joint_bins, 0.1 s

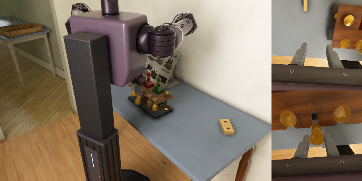R joints 93 0 -118 108 -62 -6 39, 302 35 128, 0 0 -100, -39 -92 0, 33. L joints 100 46 -113 109 -73 2 -51, 441 198 203, 0 0 -100, -39 -92 0, 42. Torso joints 818. Base. Camera -663 -571 780, 73 47 -49, 53 -85 -3

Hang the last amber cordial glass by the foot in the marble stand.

129 132 127 126 130 130 122 52 128 128 128 128 128 128 128 96 128 128 128 128
